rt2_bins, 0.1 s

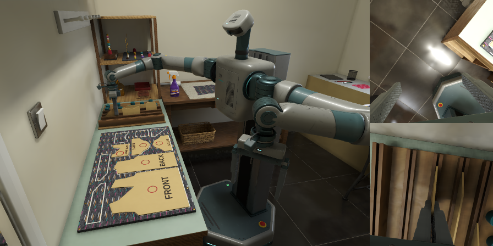R 628 -590 51, 0 0 -100, -20 -98 0, 3. L 334 511 173, 0 0 -100, 57 -82 0, 128. Base. Camera 760 949 679, -35 -83 -44, -92 39 -1

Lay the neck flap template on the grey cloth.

0 128 128 142 128 128 128 255 128 128 128 128 128 128 0 128 128 128
